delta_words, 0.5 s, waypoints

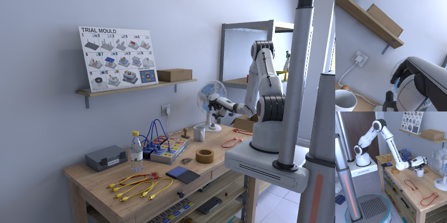R 310 451 1708, -49 67 56, -41 -74 53, 13, tips 24 42 155, 25 91 157, 9 62 105, -14 57 94, -30 56 85. Base. Camera 641, 0 25 97, 100 0 0

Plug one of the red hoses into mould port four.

R right 115 down 60 away 38 tipnear 17 cw 28 tipleft 7 close 1t500500500i500500500m500500500r500500500l501500500 B500500500
